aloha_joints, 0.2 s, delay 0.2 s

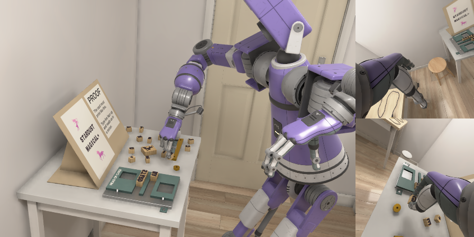R joints 83 80 -99 130 52 -31 16, 347 -212 81, -1 -1 -100, 69 73 -1, 10, tips 15 29 124, 16 63 126, 7 45 63, -10 43 56. L joints 109 122 -60 141 105 -71 13, 269 359 363, 0 0 -100, -98 17 0, 96, tips 15 12 123, 21 -106 124, 4 -106 125, -13 -107 122. Torso joints 475. Base. Camera 746 893 747, -32 -86 -40, -94 32 8
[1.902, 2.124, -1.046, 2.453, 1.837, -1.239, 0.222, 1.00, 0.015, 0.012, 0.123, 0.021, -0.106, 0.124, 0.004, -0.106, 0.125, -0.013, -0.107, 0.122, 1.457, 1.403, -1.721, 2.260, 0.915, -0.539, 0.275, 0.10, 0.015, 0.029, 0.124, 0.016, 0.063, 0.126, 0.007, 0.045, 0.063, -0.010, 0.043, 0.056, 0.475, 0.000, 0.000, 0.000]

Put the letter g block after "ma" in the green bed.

[1.900, 2.124, -1.054, 2.453, 1.833, -1.234, 0.221, 1.00, 0.015, 0.012, 0.123, 0.021, -0.106, 0.124, 0.004, -0.106, 0.125, -0.013, -0.107, 0.122, 1.232, 1.094, -1.460, 2.282, 0.385, -1.118, 1.231, 0.00, 0.016, 0.040, 0.121, 0.017, 0.052, 0.122, 0.007, 0.045, 0.063, -0.010, 0.044, 0.055, 0.476, 0.000, 0.000, 0.000]
